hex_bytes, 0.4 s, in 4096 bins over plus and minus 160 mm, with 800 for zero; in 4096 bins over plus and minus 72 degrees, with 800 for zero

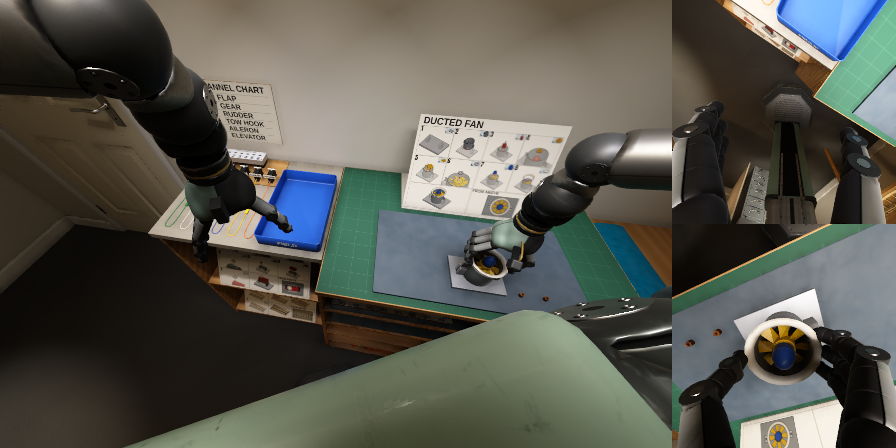R 389 523 287, 0 100 0, -90 0 44, 82, tips 0 -51 145, 23 43 147, 0 49 146, -23 43 147. L -166 348 243, 0 100 0, 96 0 28, 126, tips 0 76 145, 23 -74 147, 0 -74 147, -23 -74 147. Base. Camera 1469, 0 79 61, 100 0 0

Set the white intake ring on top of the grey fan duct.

8057FE7FD8008008004E48006F380880088D80A8008D1802800892804800800800800800800000800800800800800800800800800800800800800800800
